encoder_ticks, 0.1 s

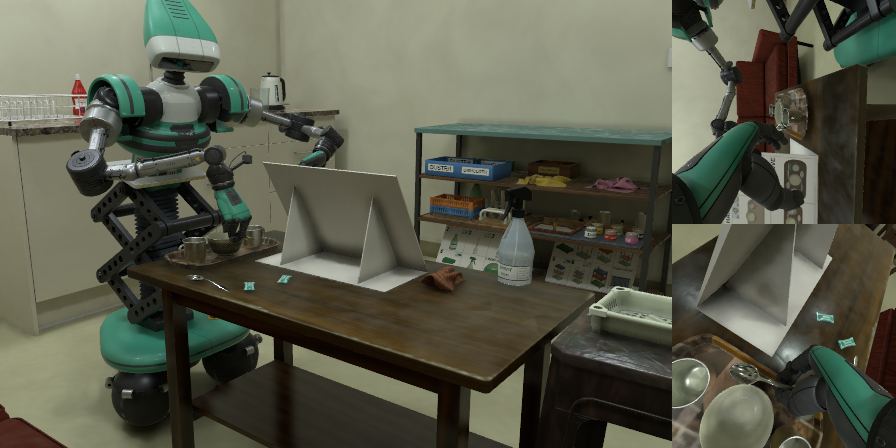R joints 62 41 -49 99 56 -88 43, 539 -156 693, -44 11 -89, 90 4 -44, 0, tips 15 41 123, 23 50 125, 6 53 124, -10 42 59, -21 41 53. L joints 58 66 -49 107 116 -58 -119, 529 166 762, 56 -37 -74, 56 83 0, 70, tips 15 -4 125, 24 -89 126, 6 -89 126, -10 -40 66, -22 -39 59. Torso joints 119. Base. Camera 1784 -1238 1092, -62 75 -22, 77 63 0
2750,2517,1492,3173,2683,1046,2542,0,15,41,123,23,50,125,6,53,124,-10,42,59,-21,41,53,2712,2799,1490,3263,3373,1390,698,70,15,-4,125,24,-89,126,6,-89,126,-10,-40,66,-22,-39,59,119,0,0,2048

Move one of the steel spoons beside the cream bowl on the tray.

2750,2518,1492,3173,2684,1046,2541,0,16,43,122,23,48,124,6,52,124,-10,41,60,-21,41,54,2711,2799,1490,3263,3373,1390,698,70,15,-4,125,24,-90,126,6,-89,126,-10,-40,65,-21,-39,59,119,0,0,2048
